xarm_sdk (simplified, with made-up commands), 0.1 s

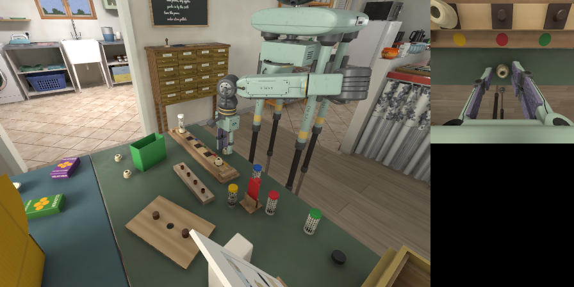R 554 1 28, 0 0 -100, -19 -98 0, 38. Camera 1077 440 472, -61 -58 -53, -70 72 1
arm.set_servo_cartesian([554.0, 0.6, 28.5, -179.7, -0.1, -10.9])
arm.set_gripper_position(267)

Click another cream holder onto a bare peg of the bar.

arm.set_servo_cartesian([554.1, 1.0, 29.0, -179.7, -0.2, -10.8])
arm.set_gripper_position(68)
